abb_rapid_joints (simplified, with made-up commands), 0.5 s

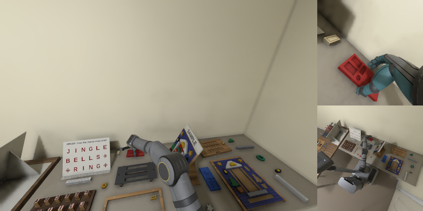R joints -10 50 23 66 -53 42 58, 638 210 24, 0 0 -100, 100 -9 0, 66, tips 13 0 104, 20 79 105, 5 79 105. Torso joints 414. Base. Camera 31 144 642, 91 -15 -39, -17 -99 0
MoveAbsJ [-10.0,49.8,23.3,66.2,-52.7,41.9,58.3], v10, fine, tool0;
g_MoveTo 66.4;
Set_thumb [12.8,0.2,104.0];
Set_index [20.2,79.2,105.3];
Set_middle [5.3,79.1,105.0];
Set_torso [413.7];
Set_base [0.0,0.0,0.0];

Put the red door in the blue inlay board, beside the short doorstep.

MoveAbsJ [-10.2,50.1,22.7,66.8,-53.2,40.9,59.2], v20, fine, tool0;
g_MoveTo 37.8;
Set_thumb [14.0,28.0,102.2];
Set_index [18.9,62.7,105.2];
Set_middle [5.3,62.9,103.9];
Set_base [0.0,-0.1,0.0];
